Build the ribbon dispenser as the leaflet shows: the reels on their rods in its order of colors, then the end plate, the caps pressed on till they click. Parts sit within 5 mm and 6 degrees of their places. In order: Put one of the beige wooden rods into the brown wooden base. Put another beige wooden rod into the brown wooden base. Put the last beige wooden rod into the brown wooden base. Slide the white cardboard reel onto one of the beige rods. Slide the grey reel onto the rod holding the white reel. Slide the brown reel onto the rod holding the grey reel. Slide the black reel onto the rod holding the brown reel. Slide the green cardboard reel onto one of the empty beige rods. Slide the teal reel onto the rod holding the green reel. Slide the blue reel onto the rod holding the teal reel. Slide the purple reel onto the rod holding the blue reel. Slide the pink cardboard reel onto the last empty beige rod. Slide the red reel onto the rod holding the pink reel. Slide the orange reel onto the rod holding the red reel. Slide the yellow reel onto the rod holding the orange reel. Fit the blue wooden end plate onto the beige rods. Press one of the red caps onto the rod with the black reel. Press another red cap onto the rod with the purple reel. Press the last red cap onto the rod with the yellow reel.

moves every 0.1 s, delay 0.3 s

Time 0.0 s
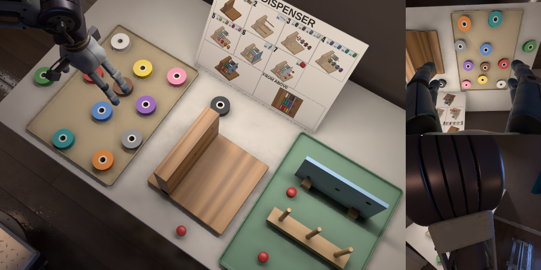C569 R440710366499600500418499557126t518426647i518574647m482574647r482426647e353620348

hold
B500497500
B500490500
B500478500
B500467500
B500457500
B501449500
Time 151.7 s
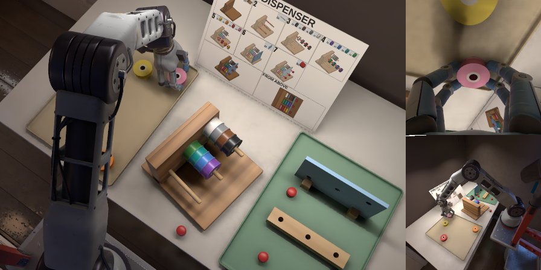C569 R483775405517598495528500596044t519470646i518530646m482530647r482470647e457652338

R502468497502501504500
R504457492505501506500
R505451487507501509500
R508450478509502512500
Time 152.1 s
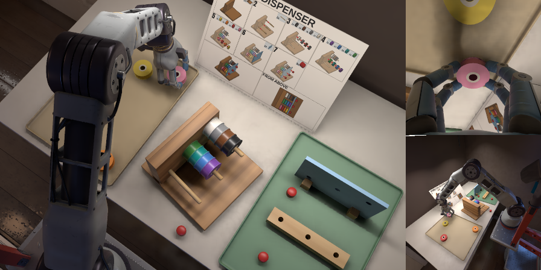C569 R483771404516599496529500596041t519471646i518528646m482528646r482472646e457649336

R511453471509502513500
R513457463510502513500
R515463458510502513500
R516468453510502513500
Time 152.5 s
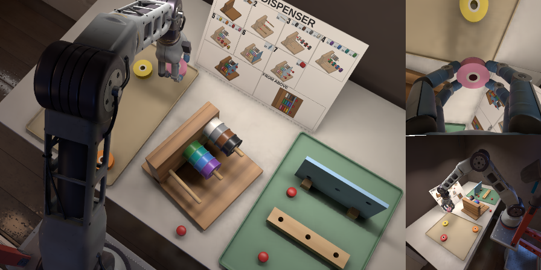C569 R485752399504600505531494595041t519471646i518528646m482528646r482472646e459637322

R517473450509502513500
R517478447509502513500
R518483446510502513500
R518488445510501513500
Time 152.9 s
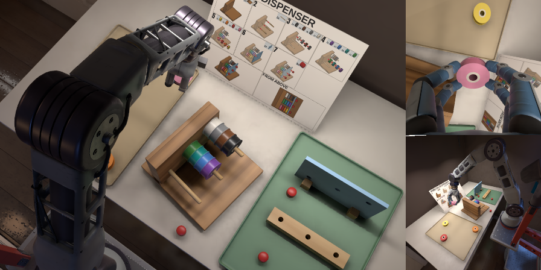C569 R490736383486597520535486592041t519471646i518528646m482528646r482472646e461625300

R517491444510501512500
R517495444509502512500
R517498443509502513500
R518503444509501513500
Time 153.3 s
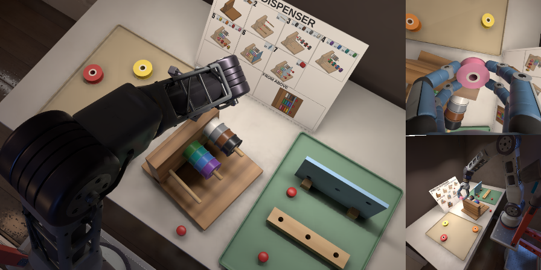C569 R497728361469589535541480589041t519471646i518528646m482528646r482472646e462620283

R517506444510501513500
R517511445510501513500
R516516445510501513500
R516521446509501513500
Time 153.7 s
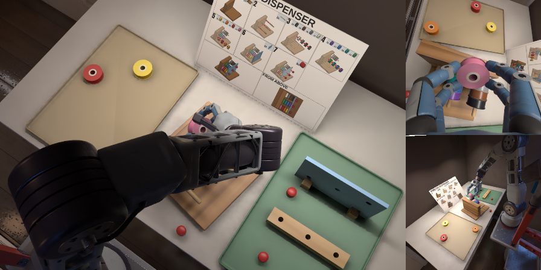C569 R503726338455576548548475584041t519471646i518528646m482528646r482472646e467619274

R515526448509501513500
R514532452509501513500
R511538456510501514500
R509544463510501514500
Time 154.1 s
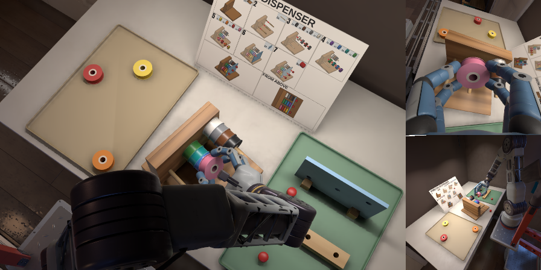C569 R511732314444556561556471578041t519471646i518528646m482528646r482472646e489627265

R508549470509501513500
R505550479509501511500
R502547486508501510500
R500535493506501508500
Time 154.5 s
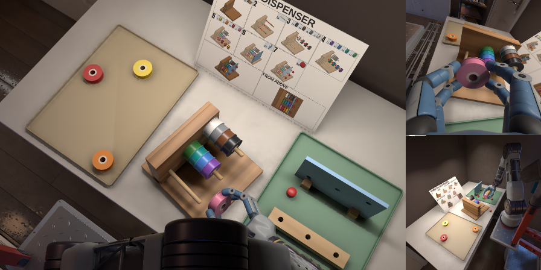C569 R515747297436534569563471572041t519471646i518528646m482528646r482472646e515646255

R499522497503501505500
R499510499
R500504499500500500500
hold
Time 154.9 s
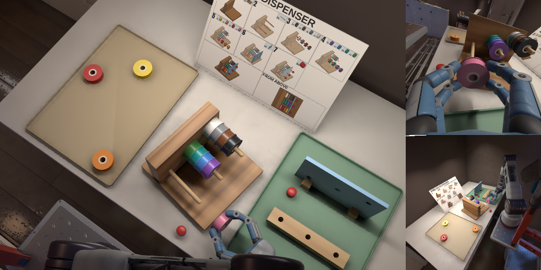C569 R517763292434518573568472568041t519471646i518528646m482528646r482472646e528662250

hold
R496500505
R491500510501500501500
R485499517502499502500
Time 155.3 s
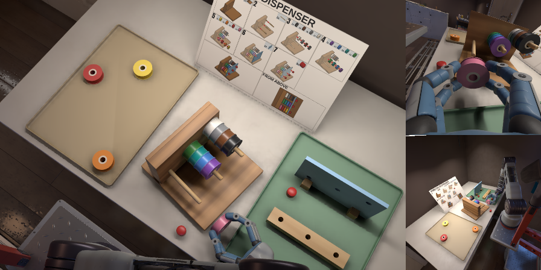C569 R516765292434517574569473567041t519471646i518528646m482528646r482472646e529665249

R480499521502499502500
R479499521502499502500
R482499518
R486500515
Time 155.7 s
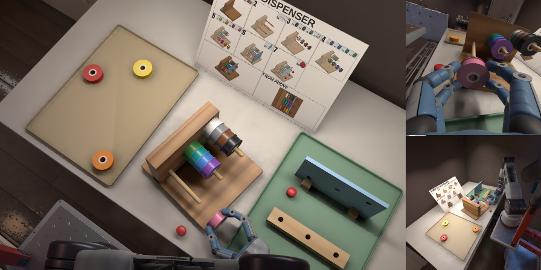C569 R513765295434515573569473567041t519471646i518528646m482528646r482472646e530665251

R487499513
R488499512
R489500511
R492500508t499513496i501482495m501482495r501519495
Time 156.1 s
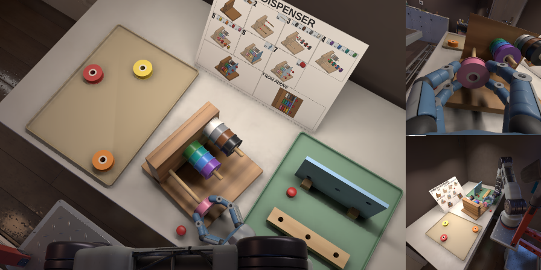C569 R505765303433512573568473568041t519471646i518528646m482528646r482472646e530665258

R494500505
R497500503
hold
hold
